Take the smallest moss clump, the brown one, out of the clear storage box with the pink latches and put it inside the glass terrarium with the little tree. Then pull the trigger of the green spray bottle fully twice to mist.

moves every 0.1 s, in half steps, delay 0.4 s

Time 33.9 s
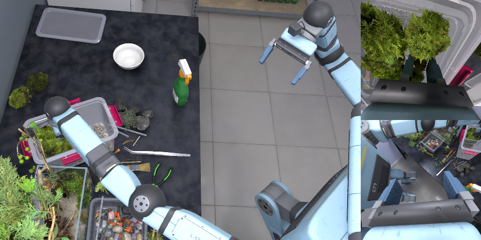C560 R586697403449560438421498562094e660747469 L424791401484598512459482589030e501747325

L500508500500500500497
hold
hold
hold
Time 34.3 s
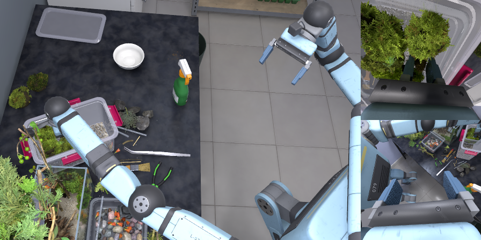C560 R586697403449560438421498562094e660747469 L424791401484598512459482589027e501747325

hold
L498502501
hold
hold
hold
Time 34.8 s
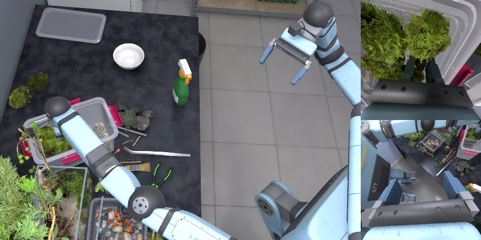C560 R586697403449560438421498562094e660747469 L424791401484598512459482589025e501747324

hold
hold
hold
hold
hold
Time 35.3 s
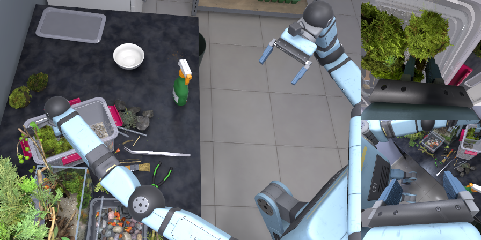C560 R586697403449560438421498562094e660747469 L424791401484598512459482589025e501747325

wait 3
L500502500
L501500502
L501498502
L501496502
L500492500
L500490500
L500490500
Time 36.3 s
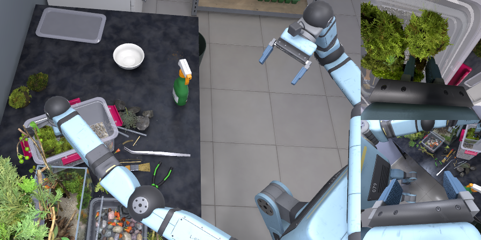C560 R586697403450560438421498562094e660747469 L424790401484598512459482589025e501747324

L501488502
L502488499
L502488499
L500488500
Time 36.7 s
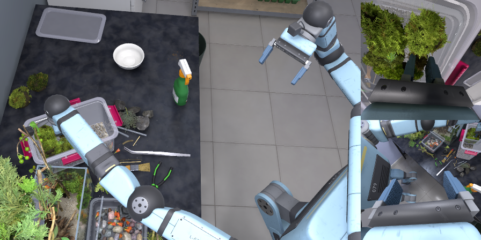C560 R586697403450560438421498562094e660747469 L424789402484598512459482589025e501746324

L502486501
L502486501
L500490500
L501492502
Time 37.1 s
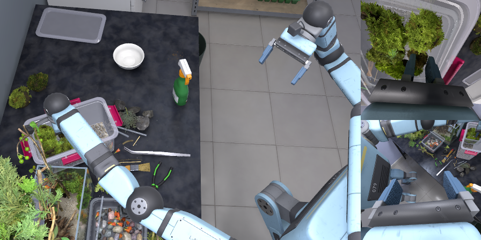C560 R586697403450560438421498562094e660747469 L424786401484598512459482589025e500745323

L501494502
hold
hold
hold
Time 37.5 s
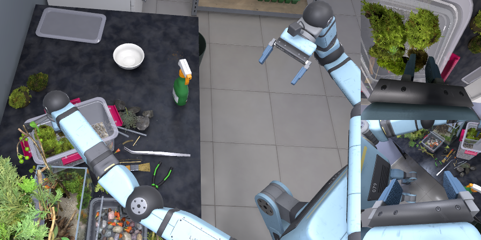C560 R586697403450560438421498562094e660747469 L424783402484598512459482589025e500744323

L502490499
L504478499
L504472499
L506472498
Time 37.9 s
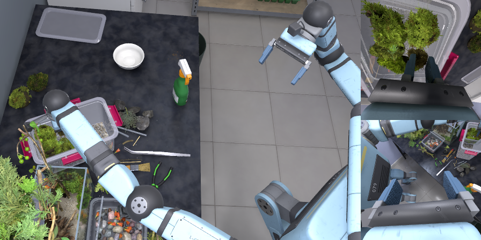C560 R586697403450560438421498562094e660747469 L424782402484598512459482589025e500744323

L510474497500502500500
L514472496
L521472494498504501500
L525470492496506501500
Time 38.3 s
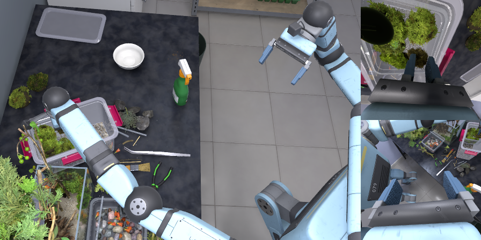C560 R586697403450560438421498562094e660747469 L425778402484598512459482589025e499742322

L525474483496508501500
L526476479496510499500
L523480476496510499500
L517484477496508501500
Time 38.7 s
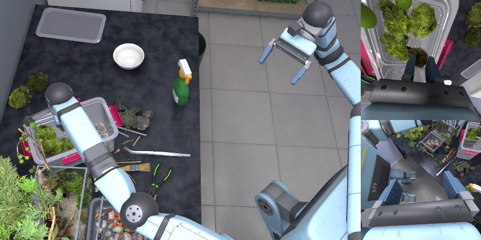C560 R586697403450560438421498562094e660747469 L429771401484598512461483590025e497742318

L509492485498506501500
hold
L500500500499500498500
hold
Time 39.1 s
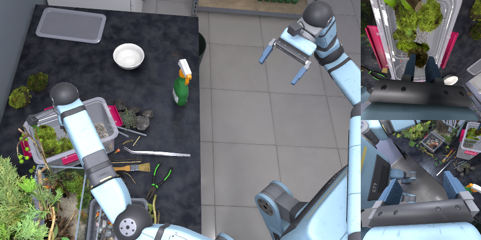C560 R586697403450560438421498562094e660747469 L434766396484598510467485593025e493743309

hold
L508492490498502501500
L514486476498506501500
L520478464496508501500
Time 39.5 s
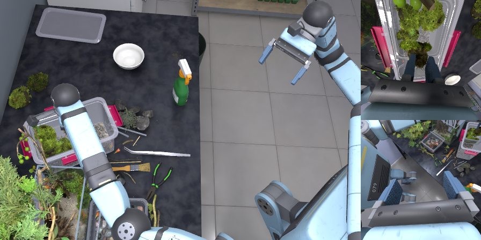C560 R586697403450560438421498562094e660747469 L435766395484598510469486594025e492743307

L524474457496510501500
L527474452494512502500e487510450
L526478448494512500500e489510449
L521482445494512500500
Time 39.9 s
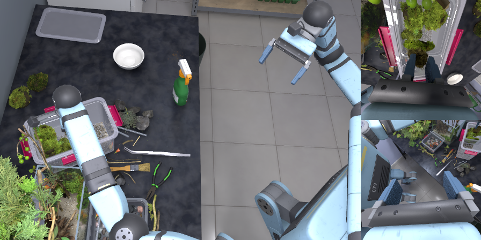C560 R586697403450560438421498562094e660747469 L437763391484598509472487595025e491743304

L518482442494512500500
L513486439494510500500
L508492436494510500500
L506496434496512501500
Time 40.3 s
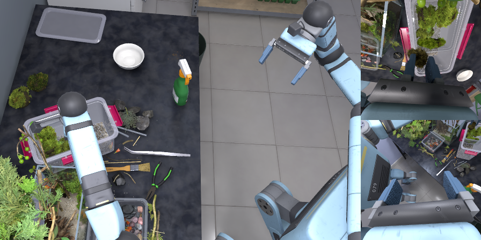C560 R586697403450560438421498562094e660747469 L442758381484598506480490598025e488745292

L503498433496512501500e495482427
L501500434494512500500
L502500435494510500500
L501508440494510500500
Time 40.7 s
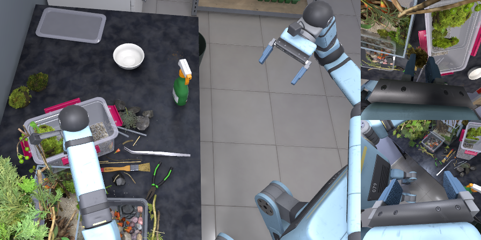C560 R586697403450560438421498562094e660747469 L445755367483599504489494599025e486745280

L500510446496508499500
L500510459498506501500
L501508471498504501500
L500506484
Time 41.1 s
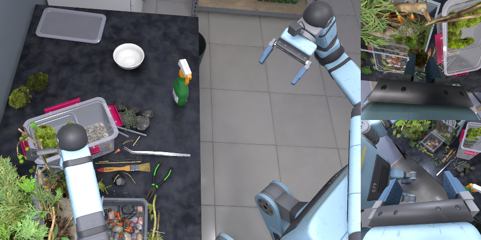C560 R586697403450560438421498562094e661747469 L446755353483598501497498600025e486742265

hold
hold
hold
L500506500499500504500
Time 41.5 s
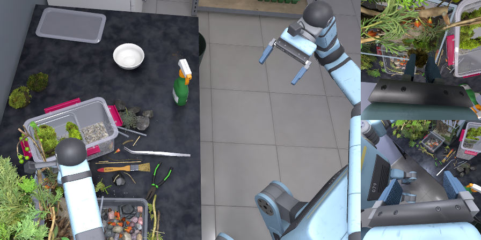C560 R586697403450560438421498562094e661747469 L446758344483598500502500600025e487743256

L501516502499500511500
L501524502498498515500
L500528500496498517500
L498534501496498517500
L498536501498500517500
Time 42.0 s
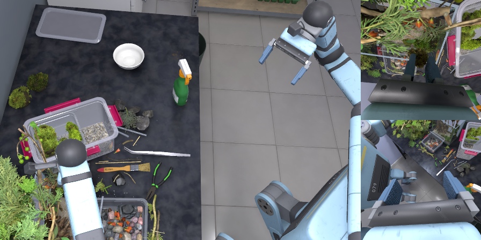C560 R586697403450560438421498562094e661747469 L446758344481598500502500600025e487743255

L498538499499500513500
L496538493500500508500
L493536489
L493534487
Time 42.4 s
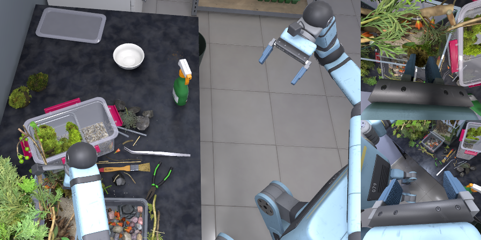C560 R586697403450560438421498562094e661747469 L446764344469595497500503600025e487745253

L493532489
L495526495
L495524497
L493520498
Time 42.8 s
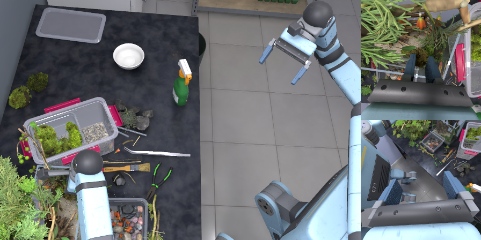C560 R586697403450560438421498562094e661747469 L445773343463593497500503600025e488748250

L496512499
hold
hold
hold
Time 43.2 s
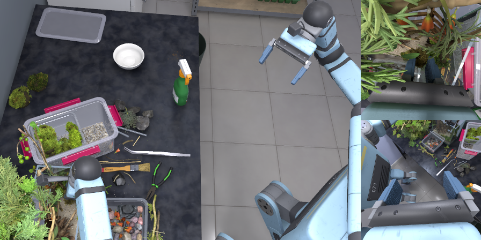C560 R586697403450560438421498562094e661747469 L443779342463593497500503600025e489749248

L500500500500500500507
hold
hold
hold
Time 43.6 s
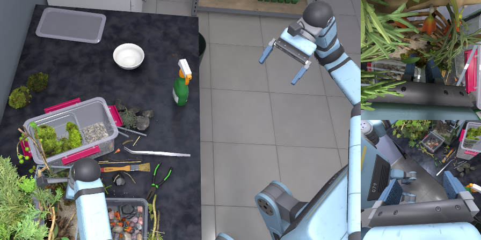C560 R586697403450560438421498562094e661747469 L443780341463593497500503600025e489750248

L500500500500500500507
L499500498
L499500498500500500507
hold
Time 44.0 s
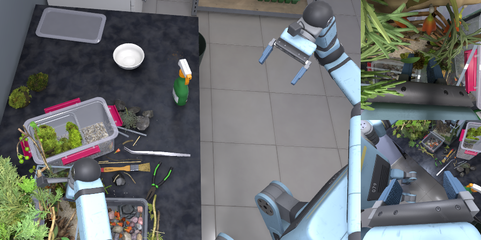C560 R586697403450560438421498562094e661747469 L443780341463593497500503600032e489750248

L500498500
L504486501
L509472504
L512460507499500504500
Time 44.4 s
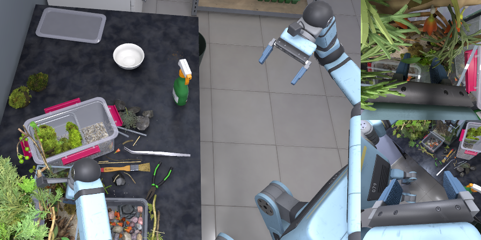C560 R586697403450560438421498562094e661747469 L443780341463593497500503600046e489750248

L515452511500500506500
L524444512500500508500
L532434510501500512504
L541426506501500518500
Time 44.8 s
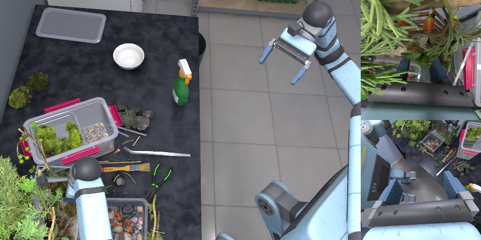C560 R586697403450560438421498562094e661747469 L444777342463593497500503600046e489749248

L549422500502502522511
L555426498502502524500
L555432496504502524503
L543448497503502520500
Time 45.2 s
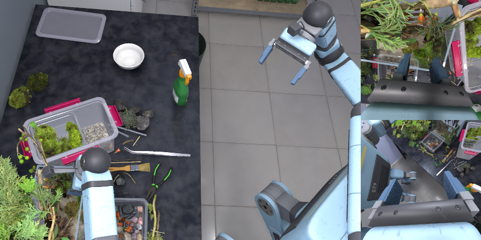C560 R586697403450560438421498562094e661747469 L449765344457590497500503600046e488746249

L528466497502500514500
L512484499
L502496499501500502500
hold
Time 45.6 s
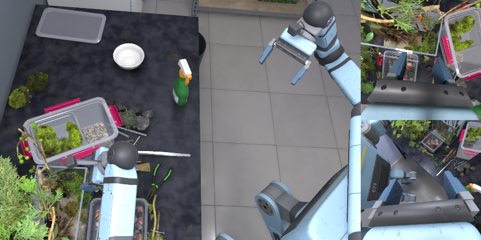C560 R586697403450560438421498562094e661747469 L460749344441581500501501600060e488741248

hold
R496514516500502500500
R490530534499504502500
R483548552497508503500 L501500502
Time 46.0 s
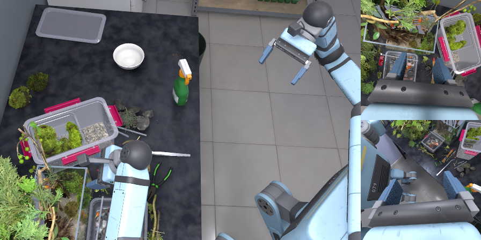C560 R586697403450560438421498562094e661747469 L464744343436577501501500600060e488740248

R478562566497510505500
R475570573495510505500
R475570577495512505500
R473570577495516505500
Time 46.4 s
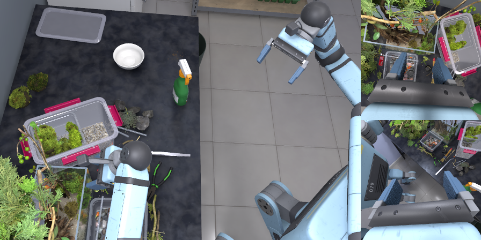C560 R585700407448559438422497563094e663750469 L464744343436577501501500600060e488740248

R475572577496518507496
R473572579494520508500
R473570579492522510493
R473570579491526513500
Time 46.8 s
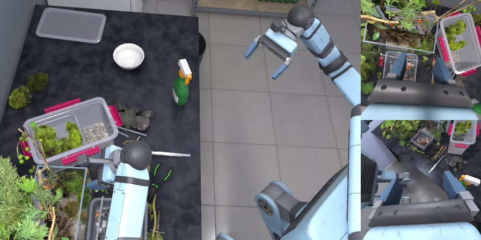C560 R580715422441555441428497569094e672762469 L464744343436577501501500600060e488740248

R473572577491530513496
R468572576489532513500
R465574571489530513500e516554475
R454578555490526511500e501556471
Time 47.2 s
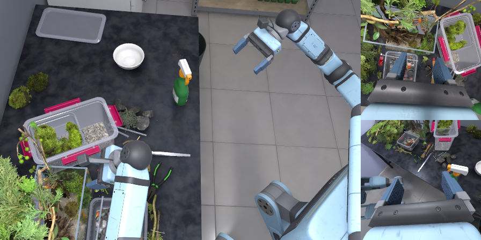C560 R574730440430548448439496579087e682774467 L464744343436577501501500600060e488740248

R446582539492522508497
R441576519496516507500
R441570505499510504500
R451552494
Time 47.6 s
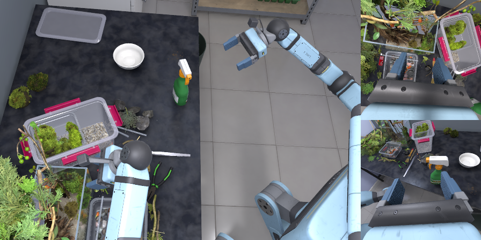C560 R567746456415537462458498591083e688785462 L464744343436577501501500600060e488740248

R466534490
R484514494
R495502497
hold
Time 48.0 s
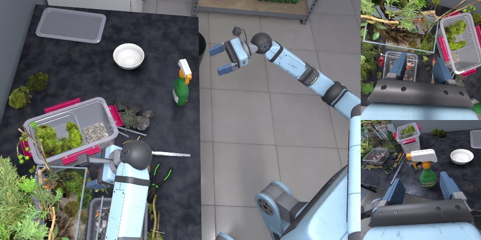C560 R555763462409531471470500595080e684795456 L464744343436577501501500600060e488740248

hold
R488510495
R475524490
R459538486
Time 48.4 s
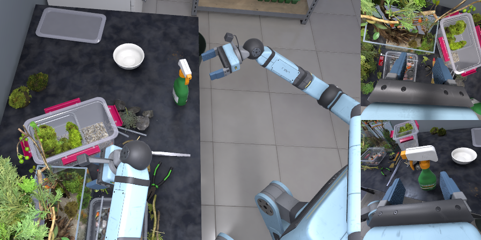C560 R550768461409531472470500595080e681796455 L464744343436577501501500600060e488740248

R450542482
R445536481
R445526481
R450516484
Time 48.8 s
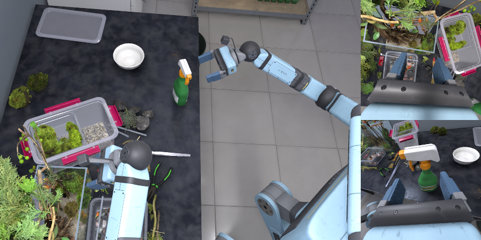C560 R547771459409531472470500595080e679797454 L464744343436577501501500600060e488740248

R455510487
R462508487
R471504491
R484502496
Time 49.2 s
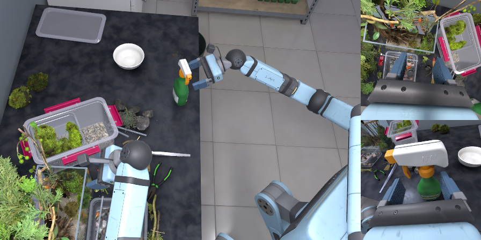C560 R535778455409531472470500595080e670799450 L464744343436577501501500600060e488740248

hold
hold
hold
R499500504498500501462
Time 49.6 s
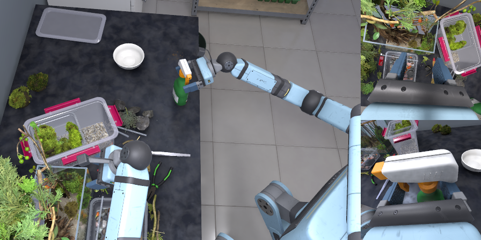C560 R527780453409531472470500595080e662799448 L464744343436577501501500600060e488740248

R498500507498500501460
R497500505500500500460
R499500502500500500460
hold
hold
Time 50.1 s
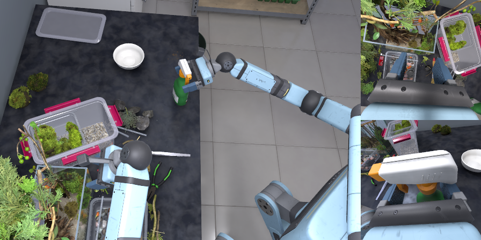C560 R527780453409531471470500595080e662799448 L464744343436577501501500600060e488740248

R500500500
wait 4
R501500498500500500515
R503500495500500500520
hold
hold
hold
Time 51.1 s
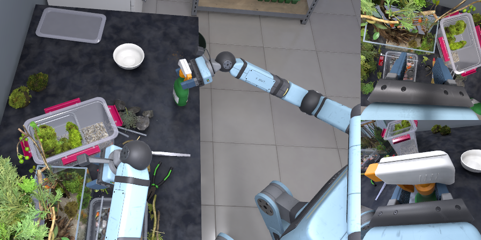C560 R527780454409531471470500595053e661798448 L464744343436577501501500600060e488740248

R500500500500500500469
R499500502
R497500505500500500463
hold
hold
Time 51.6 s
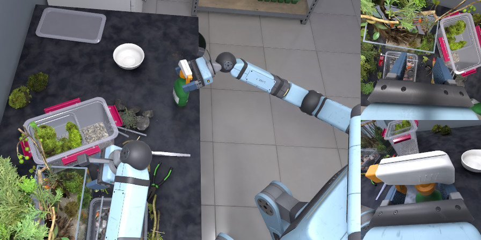C560 R527780453409531471470500595073e662799448 L464744343436577501501500600060e488740248

hold
hold
hold
R501500498499500498516
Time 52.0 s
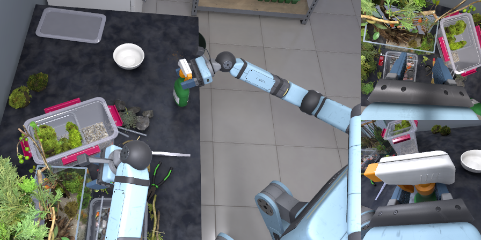C560 R527780454409531472470500595053e661798448 L464744343436577501501500600060e488740248

R503500495499500498526
hold
R501500496498500501527
hold
R502500499
R518496506
R538494511
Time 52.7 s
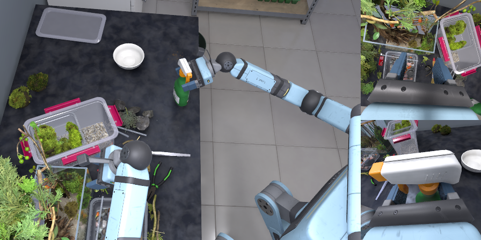C560 R527780453409531472470500595078e662798448 L464744343436577501501500600060e488740248

R554488517
R565480520500500500506e555504513
R574470522e560500515
R576458524500500500511
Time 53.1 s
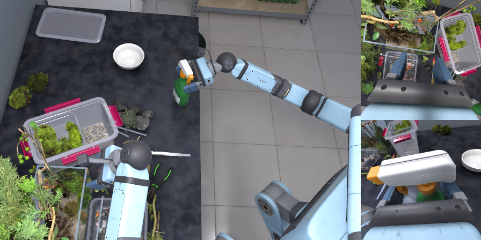C560 R528780453409531471470500595082e663799448 L464744343436577501501500600060e488740248

R573450525
R566452522
R550464516
R534476510
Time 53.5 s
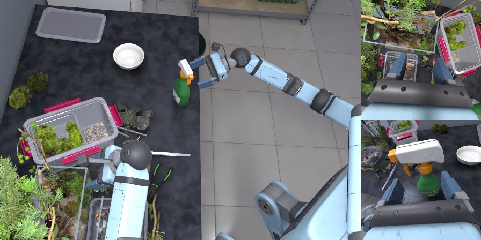C560 R542775457409531472470500596088e675799451 L464744343436577501501500600060e488740248

R516488506
R505496503
hold
hold
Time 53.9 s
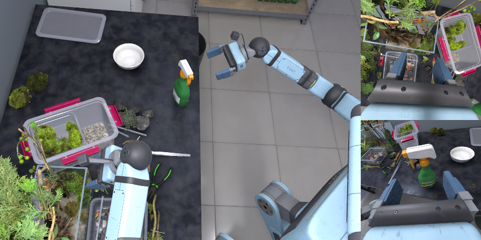C560 R557766462409531472471500596093e686796456 L464744343436577501501500600060e488740248

hold
R500500500
hold
hold
